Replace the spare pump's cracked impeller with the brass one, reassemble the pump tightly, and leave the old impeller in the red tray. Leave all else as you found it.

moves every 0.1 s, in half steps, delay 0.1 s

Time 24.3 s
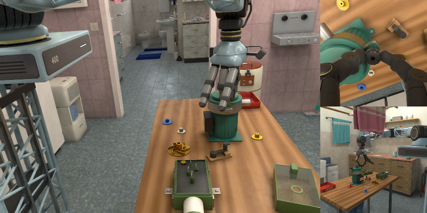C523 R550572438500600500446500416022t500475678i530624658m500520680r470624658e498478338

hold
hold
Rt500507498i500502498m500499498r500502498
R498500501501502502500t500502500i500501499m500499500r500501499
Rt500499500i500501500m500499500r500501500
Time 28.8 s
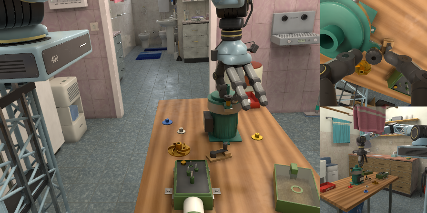C523 R550572439500600500528500404037t500469676i530624657m500529678r470625657e498465342

R500502500500574500500e500490503
R500500500500548500500
hold
hold
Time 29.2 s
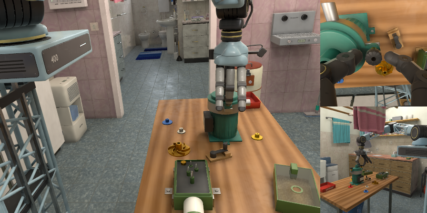C523 R550572439500600500477500403037t500469676i530624657m500529678r470625657e498462343

hold
Rt500508500i500502498m500490500r500501499
hold
Rm500491500
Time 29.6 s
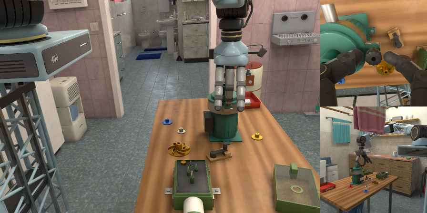C523 R550572439500600500477500403027t500473676i530625656m500523678r470626656e498462343

Rt500504500m500493500
Rt500505499m500490498
Rt500508499m500487497
Rt500510498m500484495
Rt500512497m500481493
Rt500513496m500479491
Rt500514495m500478491
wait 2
R498500501500466500500e500510497
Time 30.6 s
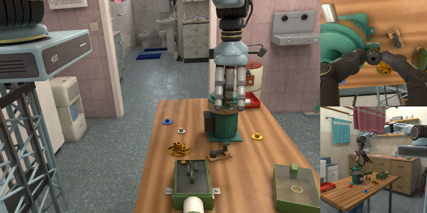C523 R550572438500600500477500403022t500476677i530626655m500521679r470626656e498462343

R498500501500430500500
R498500501500416500500e502512499
R498500501500416500500e500516494
R500500500500416500500e499516493
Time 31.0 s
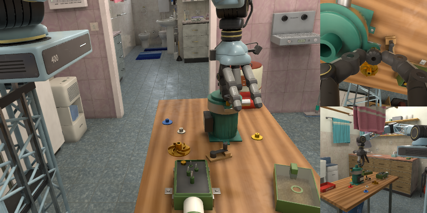C523 R550572439500600500525500403022t500476676i530626655m500522679r470626656e499464343

R500500500500416500500
R498500501500416500500e499512496
R498500501502416499500
R500500500502418499500e499514496
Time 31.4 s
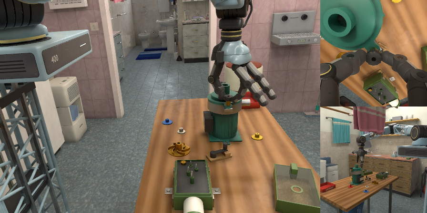C523 R550572439500600500578500437022t500477676i530626655m500522679r470626656e499467342

R500500500500418500500e499516493
R500500500500416500500
R500500500500416500500e499510496
R498500501500416500500t500502499m500495498
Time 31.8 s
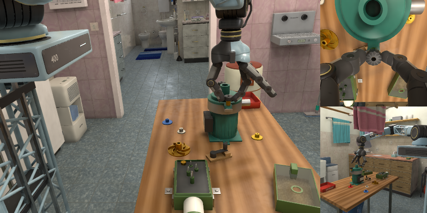C523 R550572439501600500600499502022t500476676i530626655m500522679r470626656e498469341

R500500500500418500500m500492497e499512496
R500500500500418500500t500503498m500489496
R498500501500416500500t500506497m500486494e500512497
R498500501500416500500t500508497m500483494
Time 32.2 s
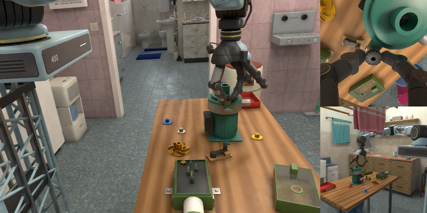C523 R550572439500600500584500554024t500475676i530626655m500522679r470626656e498471340

R500500500500416500500t500510496m500481493e501508502
R499498498498416501500e500512497
R499498498500418500500
R500500500500418500500t500504500m500497500e500502500
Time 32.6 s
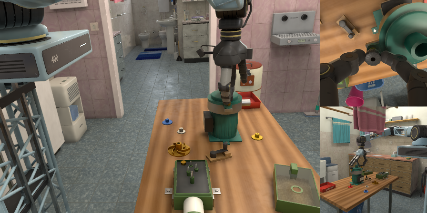C523 R550572439500600500529500596022t500475676i530626655m500520678r470626656e498473340

R500498500500416500500t500506500m500495499e501506502
R500498500500416500500t500508500m500493499e499510496
R500500500500416500500t500511499m500490498
R500500500500416500500t500513498m500487497e501504502
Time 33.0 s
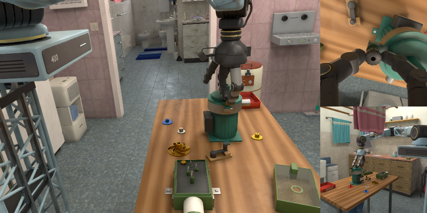C523 R550572439500600500474500597023t500475677i530626655m500522679r470626656e498474339

R501500502500418500500t500514496m500484495e501508502
R500502500500418500500e499512496
R498502501500416500500
R500502503500416500500t500501497m500494497e501504502
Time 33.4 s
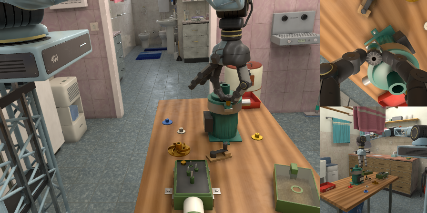C523 R550572438500600500423500563022t500477678i530626655m500522680r470626656e498475339

R500502503500416500500t500501495m500491495e501508502
R498500501500416500500t500502493e499512496
R500500500500416500500t500505494m500488494
R502498499500418500500t500508495m500486494e500502500
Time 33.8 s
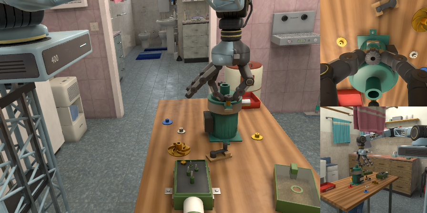C523 R550572439499600500400499497023t500474673i530626655m500521678r470626656e498477339

R503496500502418499500t500510499m500484495e499506498
R503496500502416499500e499504498
R501496502500416497500m500497501e500502500
R501498502499418498500m500495500e501502502
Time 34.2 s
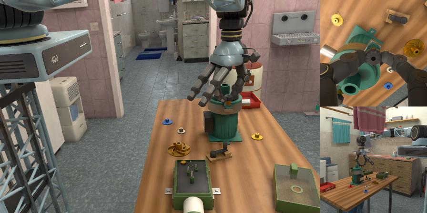C523 R550572439500600500416500446022t500476674i530626655m500521678r470626656e498477339

R500500500500424500500m500491499e501502502
R499500498500452500500m500486497
R499500498500482500500m500482495
Rm500479492
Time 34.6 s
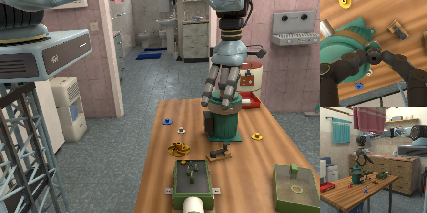C523 R550572439500600500448500414022t500477675i530626655m500522680r470626656e498477339

hold
Rt500506498m500497499
Rt500502499m500499500
Rt500501500m500501501
R500500500500502500500t500499500
R500500500500504500500t500499500m500500499
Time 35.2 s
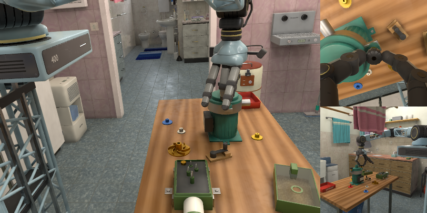C523 R550572439500600500448500415024t500476675i530626655m500523680r470626656e498477339

R500500500500516500500t500499500m500500499e498506494
R500500500500534500500t500497500m500503499
R500500500500556500500t500492500m500507499e499498498
R500498500500572500500t500490500i500499501r500499501e497500497
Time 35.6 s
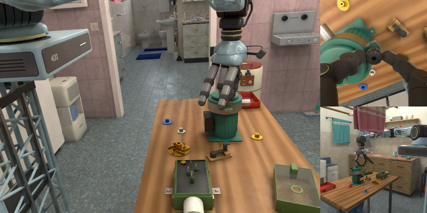C523 R550572439500600500437500422027t500474675i530626655m500525680r470626656e498478339

R500496500500580500500t500494501m500504499
R499498498500582500500m500500499e499494498
R500500500500582500500t500501500i500499501
R500498500500582500500t500503500e499496498
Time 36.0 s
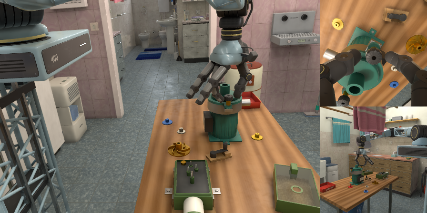C523 R550572439500600500403500476040t500466676i530625656m500530678r470625656e498476339

R500496500500580500500
R500498500500580500500t500502500e501494504
R500498500500582500500e501496504
R500498500500582500500e499500498
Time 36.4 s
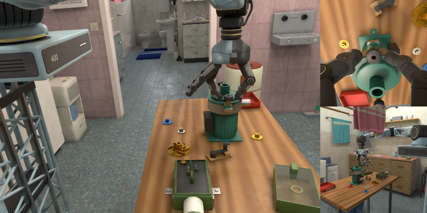C523 R550571439500600500407500536037t500469676i530625657m500529678r470625657e498475339

R500498500500580500500
R500500500500580500500e500494500
R500500500500582500500
R500498500500582500500e500496500
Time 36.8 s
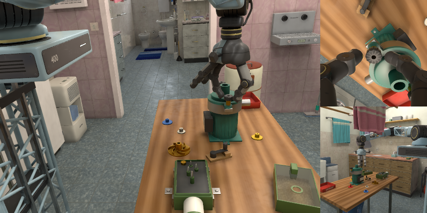C523 R550571439500600500445500583037t500469676i530625657m500529678r470625657e498473339

R500498500500580500500
R500500500500580500500e501492504
R500500500500582500500e500492503
R498500501501582502500e499498498
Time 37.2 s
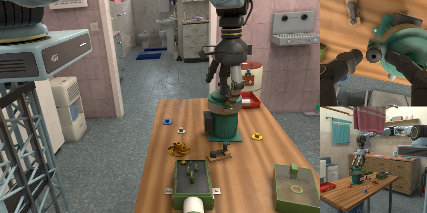C523 R550571438500600500495500600037t500469676i530625657m500529678r470625657e498472340

R498500501500580500500
R500500500500580500500e501490504
R500500500500582500500e499498498
R499500498500582500500
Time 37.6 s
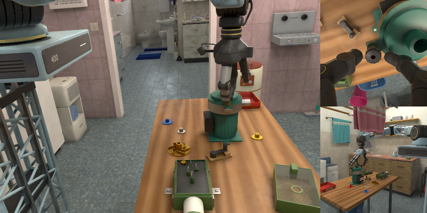C523 R550571439500600500553500585036t500469676i530625657m500529678r470625657e498470340

R499500498500580500500e500490503
R500500500500580500500e500492503
R500500500500582500500e500492503
R500500500500582500500e501490504
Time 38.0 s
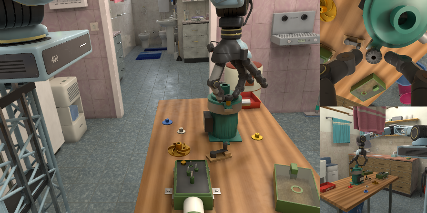C523 R550571438500600500595500531036t500469676i530625657m500529678r470625657e498468341

R498500501500580500500e500496500
R500500500500580500500
R500502500500582500500e500490503
R500502500500582500500
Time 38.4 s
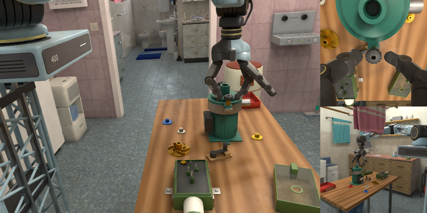C523 R550571439500600500598500478036t500469676i530625657m500529678r470625657e498467342

R500502500500580500500e500490503
R500500500500580500500e501490504
R500502500500582500500e501490504
R500502500500582500500e500490503
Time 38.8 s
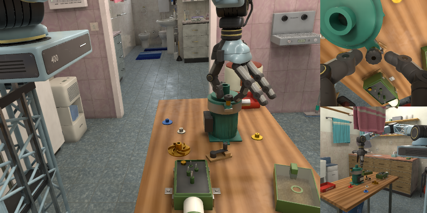C523 R550572439500600500567500426036t500469676i530625657m500529678r470625657e498464343

R500502500500580500500e500492503
R500502500500580500500e500490503
R500500500500582500500e501486507
R498500501500576500500e501486507
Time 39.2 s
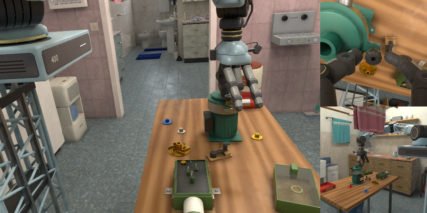C523 R550572439500600500505500400036t500469676i530625657m500529678r470625657e498461344

R498500501500546500500
R500500500500516500500
hold
hold
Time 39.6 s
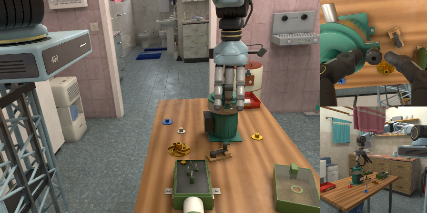C523 R550572439500600500476500403036t500469676i530625657m500529678r470625657e498460344

Rt500508500i500502499m500490500r500501499
hold
hold
Rm500493499
Rt500505500m500489498
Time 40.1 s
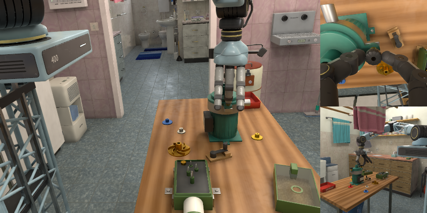C523 R550572439500600500476500403024t500475677i530625656m500522679r470626656e498460344

Rt500508499m500486497
Rt500510499m500483496
Rt500511498m500480494
Rt500513496m500478491
Rt500514495m500477491
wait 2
R500502500500466500500t500502498m500496498e502508499
R500502500500430500500t500502497m500494496e500516494
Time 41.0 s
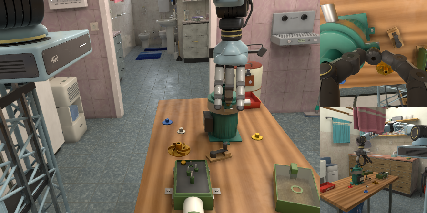C523 R550572439500600500479500402022t500476677i530625656m500522680r470626656e498460344

R500502500500416500500t500504496m500491495e500516494
R500500500500416500500t500506496m500488494e499516493
R498500501500416500500t500508496m500485494
R498498501500416500500t500510497m500483494e499514493
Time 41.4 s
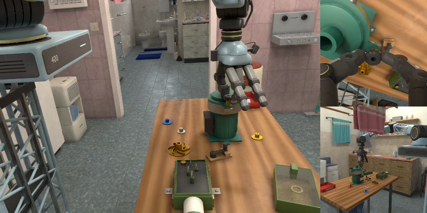C523 R550572438500600500540500408023t500475675i530625656m500522678r470626656e499463343

R498498501502416499500
R498498501502418499500e499512496
R498498501500418500500e500512497
R500498500500416500500e499514496
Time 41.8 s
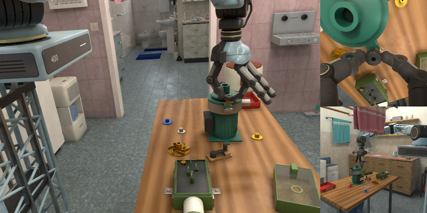C523 R550572439500600500586500449023t500476675i530625656m500522678r470626656e498465342

R500498500500416500500e499512496
R500498500500416500500t500502501m500496500e500512497
R498498501500416500500t500504502m500494501
R498498501500418500500t500506502m500491500e500510497
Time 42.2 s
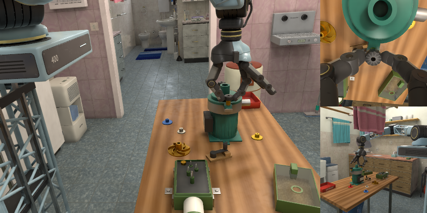C523 R550572439500600500598500518024t500475676i530625656m500522679r470626656e498468341

R499500498500418500500t500508501m500488499
R500502497500416500500t500510498m500485496e499512496
R500502500500416500500t500511496m500483493e500514497
R500504500500416500500e500514497
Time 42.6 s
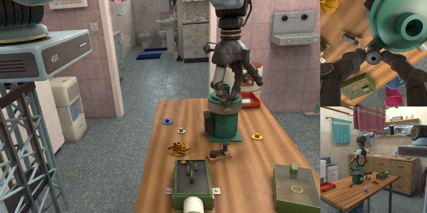C523 R550572439500600500575500566022t500476678i530625656m500522681r470626656e498470340

R500502500500416500500e500512497
R500502500500416500500t500502496m500495496
R500502500500418500500t500503494m500493495e501506502
R500500500500418500500t500504493m500492495e501510502
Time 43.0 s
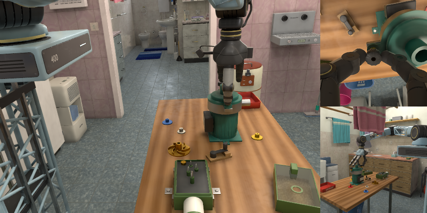C523 R550572439500600500514500599023t500475676i530625656m500522678r470626656e498472340

R500498500500416500500t500506494m500489495e500512497
R502496499500416500500t500508496m500487496
R500498500500416500500t500510499m500484496e501500502
R500498500499416498500e501506502
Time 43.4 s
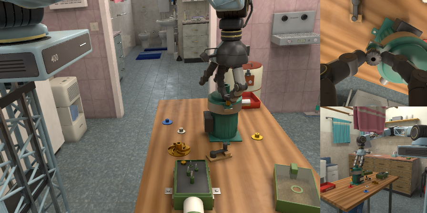C523 R550572439500600500453499588022t500475673i530625656m500521678r470626656e498474339

R500496500499416498500e500506500
R500498500500418500500m500496500e500504500
R500500500500418500500m500494499e499510496
R500500500500416500500m500491498
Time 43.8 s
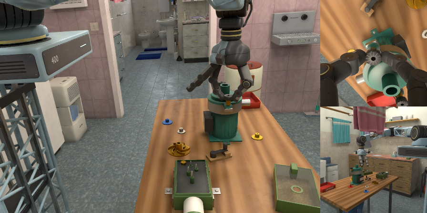C523 R550572438500600500410500544023t500476675i530625656m500522680r470626656e498475339

R498500501500416500500m500488496e501504502
R498500501500416500500m500484494e501506502
R500500500500416500500m500482492e499510496
R500500500500416500500
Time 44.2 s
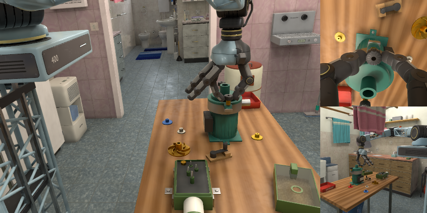C523 R550572438500600500401500490022t500476675i530625656m500522679r470626656e498476339

R500500500500416500500e500502500
R498500501500418500500m500495499e500506500
R500500500502418499500m500493498e499508498
R500498500502422499500m500490497e500506500
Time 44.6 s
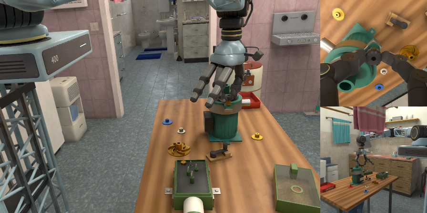C523 R550572439500600500425500433022t500476675i530625656m500522679r470626656e498477339

R498494501500450500500m500486496
R499490498m500482494
R499490498m500479493
hold
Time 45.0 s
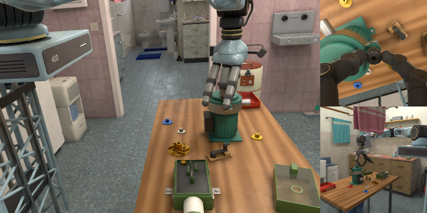C523 R550571438500600500449500414022t500476675i530625656m500522679r470626656e498477339

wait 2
Rt500505498m500499499
Rt500501500i500501500m500500499
Rt500499500m500501500
R500496500500504500500
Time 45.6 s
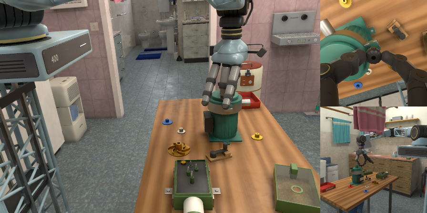C523 R550570439500600500448500415024t500475676i530625656m500523680r470626656e498476338

R500500500500518500500t500498500
R500500500500536500500m500500499e500502500
R498500501500556500500t500495500m500504499
R498500501500572500500t500493500i500499501m500508498r500499501e500498500
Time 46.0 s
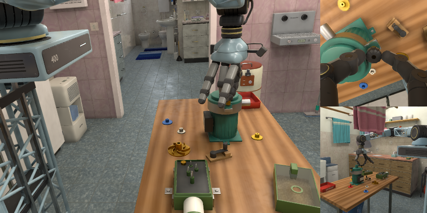C523 R550570439500600500433500426027t500474676i530626656m500524680r470626656e498476339

R500500500500578500500t500495500e499498498
R500502500500580500500m500503499e500500500
R500502500500580500500t500501500
R500500500500580500500t500501500m500498500e500496500
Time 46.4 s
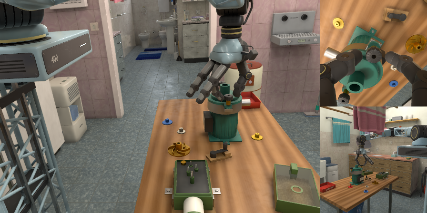C523 R550570439500600500403500476039t500468676i530625657m500530678r470625656e498475339

R500500500500580500500
R500502500500578500500e500498500
R500502500500578500500
R500502500500580500500e501494504
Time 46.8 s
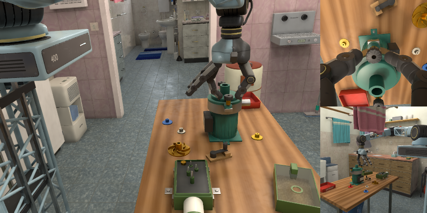C523 R550571439500600500406500534036t500469676i530625657m500529678r470625657e498474339

R500500500500580500500e500498500
R500502500500580500500
R500502500500580500500e502492506
R500504500500580500500e500500500
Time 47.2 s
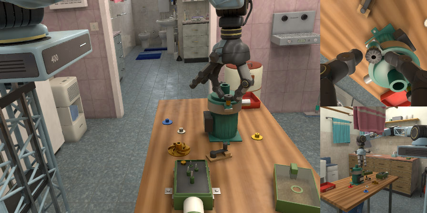C523 R550571439500600500436500577036t500469676i530625657m500529678r470625657e498473340

R500502500501580502500
R500502500501578502500e500496500
R498504501500568500500
R500502500500540500500
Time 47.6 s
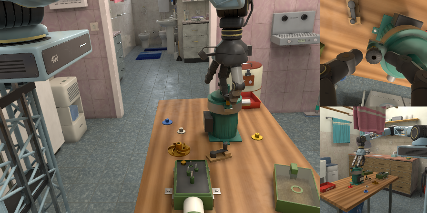C523 R550572439500600500498500600036t500469676i530625657m500528678r470625657e498472340

hold
Rm500502501
hold
R498500501t500508500i500502498m500493500r500501499
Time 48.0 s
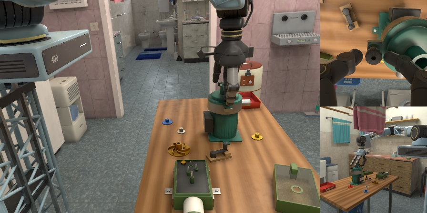C523 R550572438500600500509500600035t500469676i530625657m500528678r470625657e498471340

Rm500486500
Rm500486500
Rt500504500
Rt500507499m500490497
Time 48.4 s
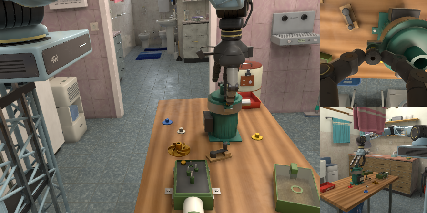C523 R550572439500600500509500600023t500474677i530627655m500520680r470626656e498471340

Rt500510498m500488495
Rt500512498m500488494
Rt500514497m500488494
Rt500515495m500487493
Rt500515494m500484493
hold
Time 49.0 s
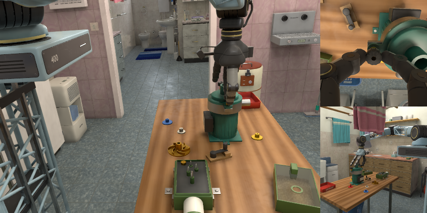C523 R550572438500600500509500600022t500477677i530627655m500522678r470626656e498471340

hold
R500500503500468500500e500510497
R500500503500434500500
R501498504500420500500e500510497
R501498504500420500500
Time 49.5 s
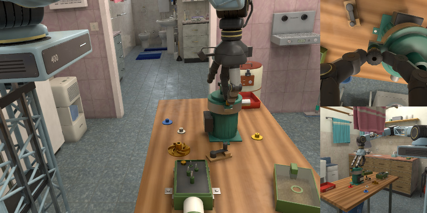C523 R550572438500600500478500598022t500478676i530627655m500523678r470626656e498473340

R501500502500420500500e500510497
R500500503500420500500
R498500501500420500500e500504500
R498500501500422500500e500506500
